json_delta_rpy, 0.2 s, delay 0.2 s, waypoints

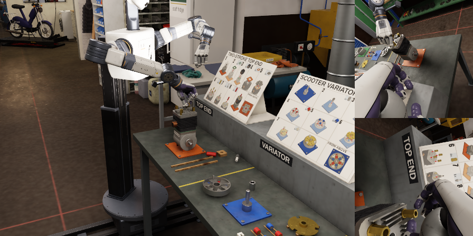R 504 -230 222, 43 -1 -90, 2 100 0, 11, tips 18 28 106, 18 65 107, 7 43 74, -10 40 66, -22 39 60. L 396 153 322, -1 0 -100, -7 100 0, 15, tips 17 -26 106, 17 -68 107, 7 -43 74, -10 -40 66, -22 -40 59. Base. Camera 1137 -1717 787, -40 84 -36, 91 43 -1

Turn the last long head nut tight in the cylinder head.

{"right": {"position": {"x": -3.5, "y": 2.8, "z": -2.0}, "rotation": {"roll": 0.6, "pitch": 12.7, "yaw": 35.6}, "grip": 0.13, "thumb": {"thumb_x": 0.0, "thumb_y": -0.4, "thumb_z": 0.3}, "index": {"index_x": 0.0, "index_y": -0.1, "index_z": 0.0}, "middle": {"middle_x": 0.0, "middle_y": 0.0, "middle_z": -1.2}, "ring": {"ring_x": 0.0, "ring_y": 0.0, "ring_z": 0.1}, "little": {"little_x": 0.2, "little_y": 0.0, "little_z": 0.0}}, "left": {"position": {"x": 0.8, "y": -0.5, "z": 0.2}, "rotation": {"roll": 0.1, "pitch": 0.2, "yaw": 0.0}, "thumb": {"thumb_x": 0.0, "thumb_y": 0.2, "thumb_z": 0.0}, "index": {"index_x": -0.3, "index_y": 0.0, "index_z": -0.1}, "middle": {"middle_x": 0.0, "middle_y": -0.1, "middle_z": -0.2}, "ring": {"ring_x": 0.0, "ring_y": -0.1, "ring_z": 0.0}, "little": {"little_x": 0.2, "little_y": 0.0, "little_z": -0.3}}, "base": {"forward": 0.0, "left": 0.1, "turn_left": 0.1}}
